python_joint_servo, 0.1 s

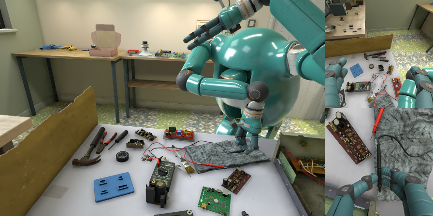R joints 96 -2 -71 86 -114 96 36, 299 202 71, 0 2 -100, -37 -93 -2, 4, tips 0 -10 145, 12 12 146, -12 11 147. L joints 97 62 -21 126 -94 81 -60, 464 45 463, 49 -65 -58, -81 -58 -4, 126, tips 0 74 146, 12 -72 147, -12 -72 147. Torso joints 400. Base. Camera 939 509 525, -55 -72 -41, -80 60 2
right.servo_j([1.681, -0.037, -1.238, 1.500, -1.988, 1.681, 0.632])
right.gripper.move(0.004)
right.move_thumb(0.000, -0.010, 0.145)
right.move_index(0.012, 0.012, 0.146)
right.move_middle(-0.012, 0.011, 0.147)
left.servo_j([1.692, 1.089, -0.370, 2.191, -1.635, 1.409, -1.052])
left.gripper.move(0.126)
left.move_thumb(0.000, 0.074, 0.146)
left.move_index(0.012, -0.072, 0.147)
left.move_middle(-0.012, -0.072, 0.147)
torso.move(0.400)
base.move(0.000, 0.000, 0.000)

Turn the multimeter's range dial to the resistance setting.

right.servo_j([1.670, 0.130, -1.231, 1.738, -2.005, 1.668, 0.568])
right.gripper.move(0.000)
right.move_thumb(0.000, 0.005, 0.137)
right.move_index(0.012, 0.000, 0.142)
right.move_middle(-0.012, -0.001, 0.142)
left.servo_j([1.675, 1.065, -0.448, 2.112, -1.642, 1.437, -1.165])
left.gripper.move(0.108)
left.move_thumb(0.000, 0.063, 0.145)
left.move_index(0.012, -0.062, 0.147)
left.move_middle(-0.012, -0.062, 0.147)
